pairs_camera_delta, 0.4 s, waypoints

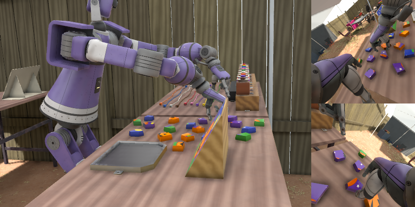R 271 61 1439, 6 98 20, 99 -3 -12, 29, tips 15 16 125, 15 77 126, 6 43 74, -10 40 66. L 316 -48 1605, 5 98 20, -50 -15 86, 72, tips 15 12 123, 15 -106 124, 6 -43 75, -10 -40 66. Base. Camera 1252, -6 -98 -20

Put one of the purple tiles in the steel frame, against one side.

R: position x=+1 y=+21 z=+10 grip=-1 thumb thumb_x=+0 thumb_y=+0 thumb_z=+0 index index_x=+0 index_y=+0 index_z=+0 middle middle_x=+0 middle_y=+0 middle_z=-1 ring ring_x=+0 ring_y=+0 ring_z=+0 | L: grip=-1 thumb thumb_x=+0 thumb_y=+0 thumb_z=+0 index index_x=+0 index_y=+0 index_z=+0 middle middle_x=+0 middle_y=+0 middle_z=+1 ring ring_x=+0 ring_y=+0 ring_z=+0 | base forward=+0 left=+0 turn_left=+0.0
